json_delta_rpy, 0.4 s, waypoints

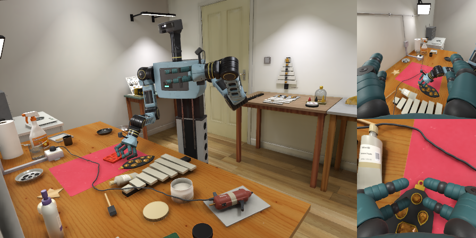R 548 -111 52, 63 -12 -76, -19 -98 0, 20, tips 19 -18 110, 19 18 110, -19 18 109, -19 -18 109. L 529 228 481, 13 -99 -7, -99 -12 -2, 112, tips 19 66 131, 19 -66 131, -19 -66 131, -19 66 131. Base. Camera 1319 653 568, -84 -45 -29, -45 89 -7

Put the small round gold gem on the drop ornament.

{"right": {"position": {"x": -71.4, "y": 29.4, "z": 54.4}, "rotation": {"roll": -1.4, "pitch": -5.2, "yaw": 0.1}, "grip": 0.94, "thumb": {"thumb_x": 0.0, "thumb_y": -44.6, "thumb_z": 21.5}, "index": {"index_x": 0.0, "index_y": 40.6, "index_z": 22.5}, "middle": {"middle_x": 0.0, "middle_y": 40.6, "middle_z": 22.5}, "ring": {"ring_x": 0.0, "ring_y": -40.6, "ring_z": 22.5}}, "left": {"position": {"x": -0.3, "y": 0.3, "z": 0.0}, "rotation": {"roll": 0.0, "pitch": -0.1, "yaw": 0.0}}, "base": {"forward": -0.3, "left": -0.7, "turn_left": 0.0}}
